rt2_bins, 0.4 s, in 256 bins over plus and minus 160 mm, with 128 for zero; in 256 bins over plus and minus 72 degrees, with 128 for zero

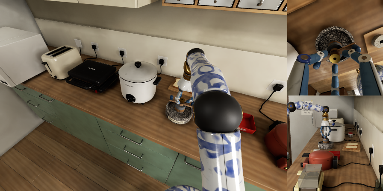R 553 239 130, 0 1 -100, -79 -61 0, 43, tips 0 -30 146, 26 15 147, -26 15 147. Base. Camera 13 190 629, 64 35 -69, 48 -88 0

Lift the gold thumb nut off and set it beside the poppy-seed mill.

0 128 128 127 128 128 95 178 128 128 128 128 128 128 128 128 128 128 128 128
